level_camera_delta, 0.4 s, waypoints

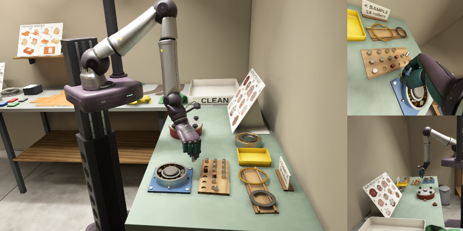R 48 531 900, 0 100 0, 51 0 -86, 2, tips 15 35 124, 16 60 125, 6 43 70, -10 40 62, -21 40 56. Base. Camera 1461, -2 37 93, 100 6 0

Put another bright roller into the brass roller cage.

R395492461500538500498t501509497i501490497m500500496r500500496l500500498 B499500500
